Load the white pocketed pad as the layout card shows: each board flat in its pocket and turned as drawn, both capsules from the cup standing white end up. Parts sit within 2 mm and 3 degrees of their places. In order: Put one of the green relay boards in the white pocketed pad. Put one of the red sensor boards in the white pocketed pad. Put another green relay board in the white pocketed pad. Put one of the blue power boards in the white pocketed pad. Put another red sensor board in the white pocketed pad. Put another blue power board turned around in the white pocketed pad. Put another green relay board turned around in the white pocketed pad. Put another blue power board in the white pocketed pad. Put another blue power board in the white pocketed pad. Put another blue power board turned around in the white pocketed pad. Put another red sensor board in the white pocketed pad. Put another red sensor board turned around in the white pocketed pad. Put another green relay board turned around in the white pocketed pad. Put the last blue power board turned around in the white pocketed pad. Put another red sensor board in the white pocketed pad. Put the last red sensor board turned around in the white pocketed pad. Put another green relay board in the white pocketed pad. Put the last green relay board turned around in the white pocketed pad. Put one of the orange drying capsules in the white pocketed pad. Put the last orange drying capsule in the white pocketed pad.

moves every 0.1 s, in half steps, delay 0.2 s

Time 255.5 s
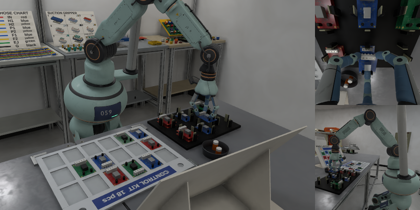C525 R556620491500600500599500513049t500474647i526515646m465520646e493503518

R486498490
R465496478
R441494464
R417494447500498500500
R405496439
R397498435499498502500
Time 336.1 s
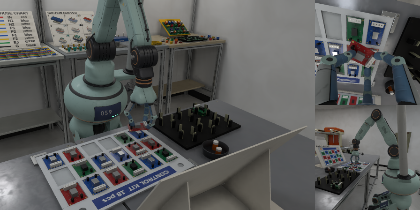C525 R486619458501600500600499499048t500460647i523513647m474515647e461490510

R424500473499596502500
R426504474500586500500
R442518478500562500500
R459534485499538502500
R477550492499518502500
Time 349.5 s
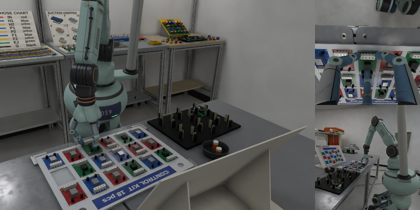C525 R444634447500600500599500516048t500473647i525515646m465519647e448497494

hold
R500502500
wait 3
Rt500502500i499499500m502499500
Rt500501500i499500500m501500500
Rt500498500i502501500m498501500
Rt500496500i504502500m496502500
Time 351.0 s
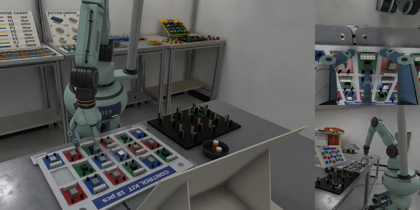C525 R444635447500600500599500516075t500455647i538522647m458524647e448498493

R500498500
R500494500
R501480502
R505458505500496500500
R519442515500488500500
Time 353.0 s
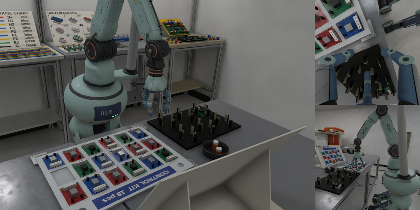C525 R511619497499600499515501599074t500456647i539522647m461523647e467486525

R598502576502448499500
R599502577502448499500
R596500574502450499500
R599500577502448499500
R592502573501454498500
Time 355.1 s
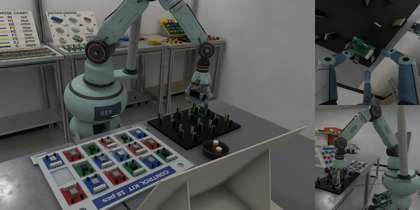C525 R558626533500600500439500580074t500456647i539522647m461523647e498501534

R500526500
R500516500
R500508500
hold
Rt500499500
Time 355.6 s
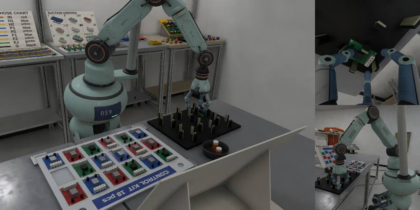C525 R558634533500600500439500580073t500456647i539522647m461523647e501504533

Rt500499499
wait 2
Rt500505500i496497500m505497500
hold
Ri495497500m505497500
Rt500499500i495498500m505497499
Rt500499500i495498500m505497499
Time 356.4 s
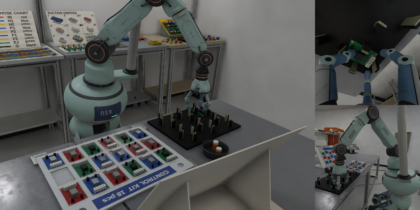C525 R558634533500600500439500580065t500460647i535520647m465520647e501504533

Ri495497500m505497500
Ri495497500m504498500
Ri495497500m504498500
Ri495497500m504497500
Ri495497500m504497500
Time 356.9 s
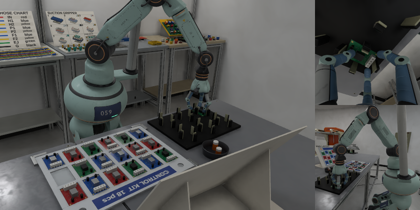C525 R558634533500600500439500580055t500459647i528516647m471517647e501504533

Ri495497500m504497500
Ri495497500m505498500
Rt500503500i497498499m503499499
R500498500
R500484500i497499498
R500462500m503499499
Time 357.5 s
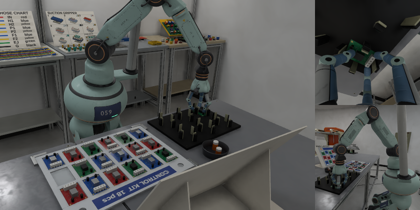C525 R558633533500600500439500580049t500459647i524513647m475514647e501504533

R500446500
R500442500
R500454500
R500476500
hold
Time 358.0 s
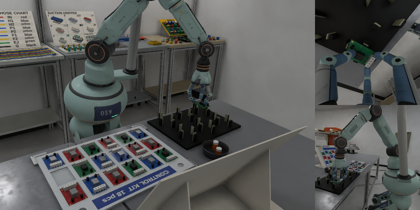C525 R558620533500600500439500580049t500459647i524514647m475514647e494498534

R500500500
hold
hold
R495498497500504500500
R489498487500510500500
R471496467500524500500
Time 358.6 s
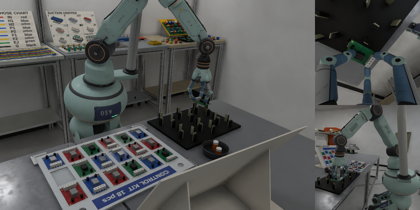C525 R558620533500600500440500580049t500459647i524514647m475514647e494498534

R452494448500540500500
R436494429500552500500
R426498414499560502500
R421500410499562502500
R419500410499564502500
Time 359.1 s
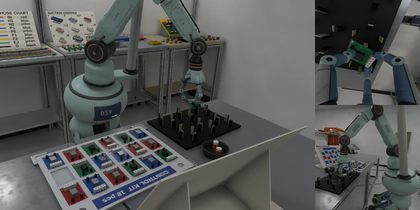C525 R544619517500600500476500597049t500459647i524514647m475514647e484493528

R419500408499562502500
R418500405499564504500
R419500408499562504500
R419500410499562502500
R419500408498564501500
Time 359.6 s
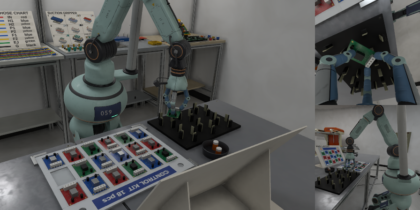C525 R521619492499600501536500593049t500459647i524514647m475514647e473489521

R418500405497564503500
R419500408497562503500
R419500408497564503500
R418500405497564503500
R419500408497562503500
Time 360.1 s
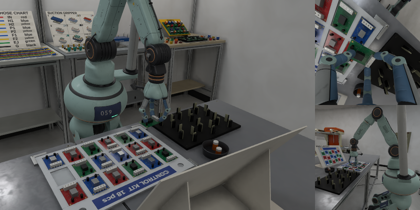C525 R496619465498600501586501551049t500459647i524514647m475514647e465490513

R418500405497562503500
R419500408498562501500
R421500408498562501500
R419500408497562503500
R419500408497562503500
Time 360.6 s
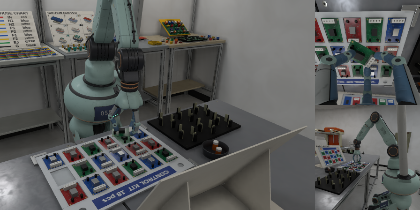C525 R473619440497600501600503494049t500459647i524514647m475514647e459495501

R419500408497562503500
R419500408495562503500
R419500410495562503500
R421500410498560501500
R425504416498552501500
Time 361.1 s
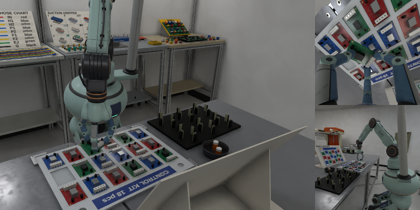C525 R450619415496600501579504438049t500459647i524514647m475514647e451504487

R438518429495538503500
R454532446496524501500
R475546470498512501500
R489554487
R497542497
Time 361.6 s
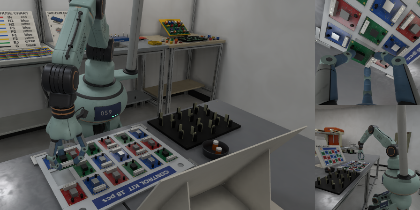C525 R437625401495600501560504420049t500459647i524514647m475514647e444518475

R500524500
R502510501
hold
hold
hold
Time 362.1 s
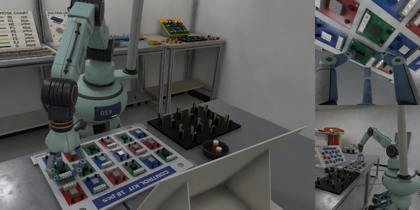C525 R437632401495600501560504420049t500459647i524514647m475514647e444521473

R500502500
R500504500
R500510500
R500514500498500501500
R500516500
R499514502
R499510502
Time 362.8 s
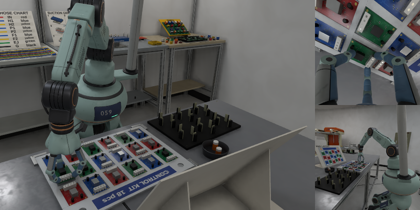C525 R437635401494600499560503420049t500459647i524514647m475514647e444522473

R500504500
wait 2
Rt500501500i499500500m501499500
Rt500501500i500500501m501500500
Rt500498500i502501500m498501500
Rt500496500i504502500m496502500
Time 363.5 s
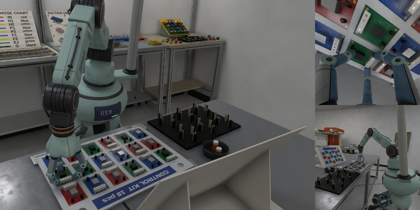C525 R437636401494600500560503420049t500459647i523513646m474514647e444522472

Rt500490500i515509500m487508500
Rt500493500i518511500
Rt500499499i520511500m492505499
Rt500503500i516509500
R500502500t500504500i512507500
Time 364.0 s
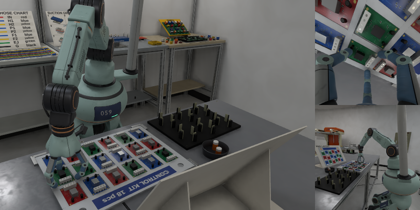C525 R437636401494600499560503420074t500451647i536521646m462522647e444522472

R500498500
R502482501i505503500
R504458501i498499501
R514438508i493496501
R535428516i492495501
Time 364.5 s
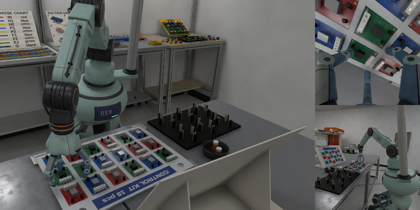C525 R438629401494600499560503420079t500455647i546527646m461522646e444520474

R562426523501500498500
R586430534
R603444540
R610464544502500499500
R615482543
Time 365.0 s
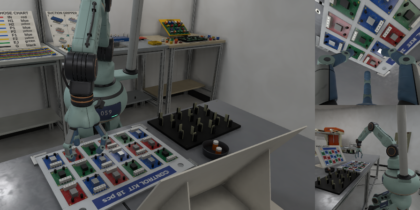C525 R456613408495600499560503420074t500455647i539522647m461522646e452507485

R615496543501502496500
R615500543
R612500545
R612500545
R615500543501498496500
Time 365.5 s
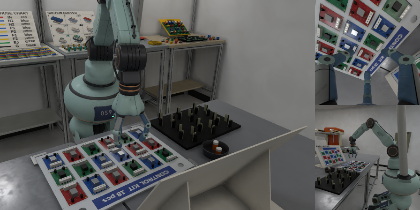C525 R488610420496600499559502420074t500455647i539522647m461522646e464504491

R613500543
R614500545501500496500
R611500542
R615500543501500496500
R614502545
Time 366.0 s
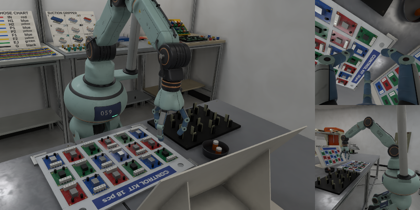C525 R522610432497600500560501420074t500455647i539522647m461522646e477507495

R614500545
R609500542501500496500
R607500541
R590500535
R566500526
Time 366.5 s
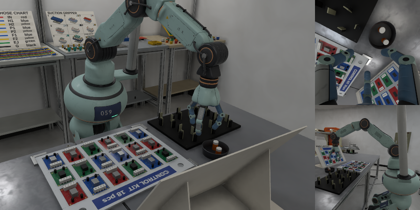C525 R553610444499600500560501420074t500455647i539522647m461522646e491516498

R540500515
R517500505
hold
R500500500
hold
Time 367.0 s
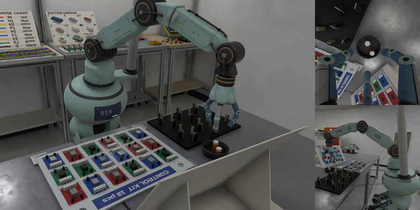C525 R561610446500600500560500420074t500455647i539522647m461522646e497521499

hold
R501500502t500506500i495497500m505497500
R503500505t500512500i489494500m510494500
R503500511t500512500i489494500m510494501
R506502516t500513500i489494500m510494501
R508506517t500513500i489494500m511494500
R507510514t500502499i497498499m503499499
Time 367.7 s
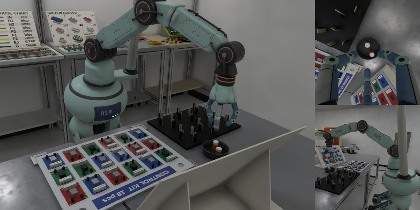C525 R562611449500600500560500420045t500471647i527515647m473515647e497520500

R504516509t500503499i495497498m505498498
R501522504i498499499m502499499
R499524502t500504500i496498500m504498500
R500522500t500503500i498499500
R500522500m502499500
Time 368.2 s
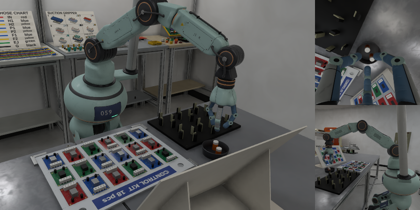C525 R562616451500600500560500420031t500477646i520512646m479512646e498521501

R500524500t500500501
R500524500t500501500i498499500m502499500
R500522500i499500500m501499500
R500518500t500502499i498499499m502499499
R501510498i499499500m501499500
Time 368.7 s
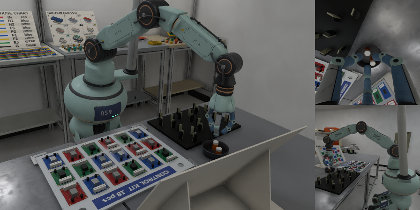C525 R562622451500600500560500420027t500478646i519511646m481511646e499524500

Rm501499500
R500502500t500501500
hold
Rt500499501i501501501m499501501
hold
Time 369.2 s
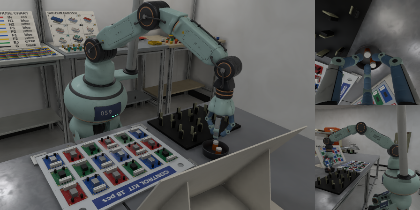C525 R562623451500600500560500420027t500479647i519511647m482511647e499525500

hold
R502502501
R502506501
R500516500
R500524500
R500528500
R500528500
R500522500
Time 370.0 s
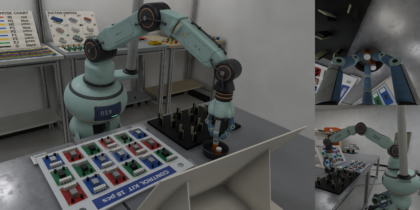C525 R563627451500600500560500420027t500479647i519511647m481511647e500527499

R500514500
hold
hold
hold
Rt500505500i496497500m504497500
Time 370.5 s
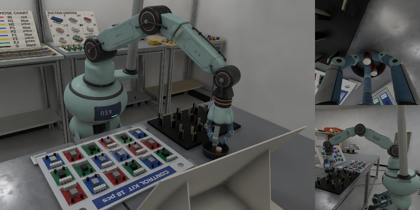C525 R562631451500600500560500420027t500479647i519511647m482511647e501529498

hold
Rt500505500i495497500m505497500
Rt500505500i495497500m505497500
Rt500500499i495497500m501500500
Rt500502499i497499499m504498498
Rt500504498i495498497m506496497
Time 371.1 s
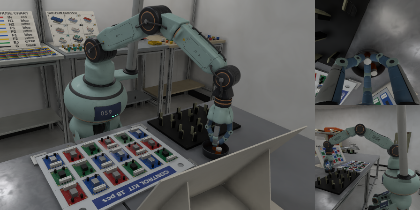C525 R562631451500600500560500420017t500484647i514508648m485509648e501529498

Ri496498497
hold
R500498500
R500482500
R500460500
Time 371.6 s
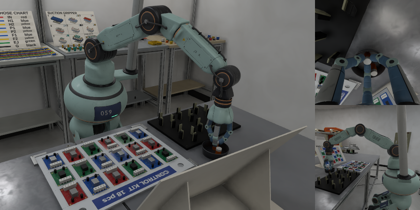C525 R562631451500600500560500420016t500484647i514508647m486508647e501529498

R500446500
R500438500
R500448500
R500470500
R500490500
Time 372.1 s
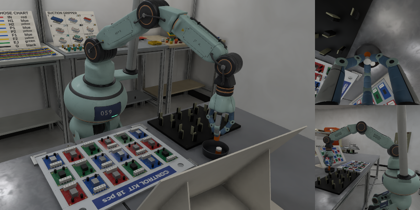C525 R562617451500600500560500420016t500484647i514508647m486508647e498522500

hold
hold
hold
R495498497
R486498490
R466496474
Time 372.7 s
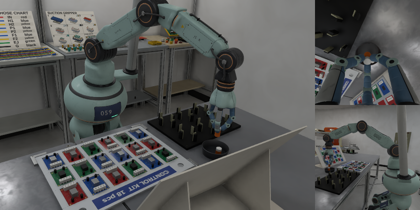C525 R562616451500600500560500420016t500484647i514508647m486508647e498522501

R446496456
R425498440
R410498428
R406500427
R411504432
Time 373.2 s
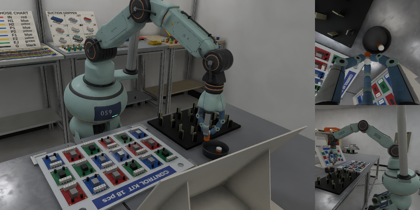C525 R543615436500600500560500420016t500484647i514508647m486508647e489518495

R428516443
R446530456
R469546475
R488550491
R497538497
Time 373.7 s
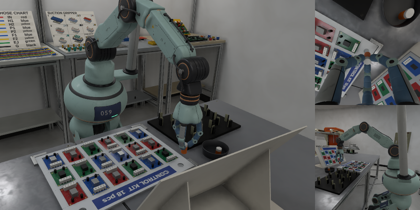C525 R528622425500600501560500420016t500484647i514508647m486508647e482520488

R498520499
R500508500
hold
hold
hold
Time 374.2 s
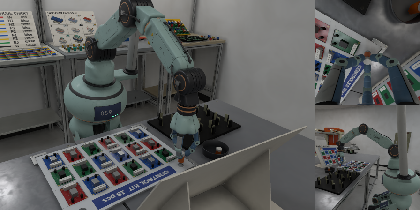C525 R527627424500600500560500420016t500484647i514508647m486508647e483522487

R498502499
R499504498
R499510496
R499514496
R501516498
R500516500
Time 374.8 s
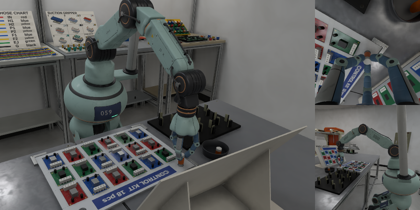C525 R527629424500600500560500420016t500484647i514508647m486508647e483524486

R500512500
R500508500
hold
hold
Rt500503499i498498499m504497498
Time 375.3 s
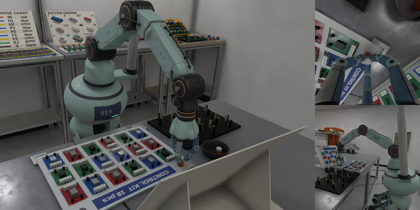C525 R527632424500600500560500420016t500484647i514507647m486508647e484525485

Rt500501500i499499500m501499500
Rt500499500i501501500m499501500
Rt500497500i503502500m497502500
Rt500495500i504503500m496503500
Rm496502500
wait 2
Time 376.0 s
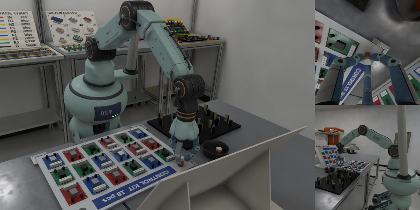C525 R527632424500600500560500420027t500479647i518510647m481511647e484525485

R500498500m500500499
R500496500
R500488500
R502468501
R507448504500502500500
R524440513500510500500
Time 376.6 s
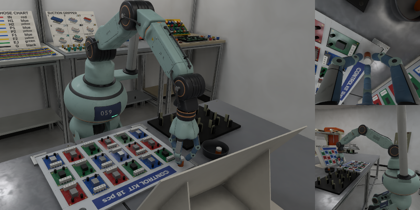C525 R527630424500600500560500420027t500478647i518510647m481511646e483523486

R546444523500516500500
R574464534500524500500
R592486543500530500500
R601500548500530500500
R601508548500528500500
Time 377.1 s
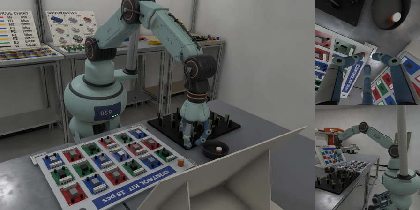C525 R540617429500600500547500412027t500478647i518510647m481511646e489522492

R585516539501520498500
R563522529501512498500
R535520518
R513516506
R504510501
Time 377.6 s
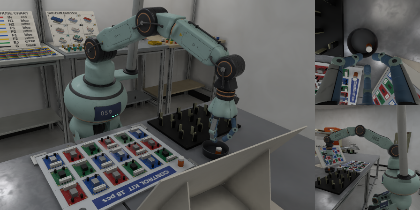C525 R562621440500600500529500404027t500478647i518510647m481511646e500532495

hold
hold
R500500500500504500500
R500504500500508500500
R501512498500512500500
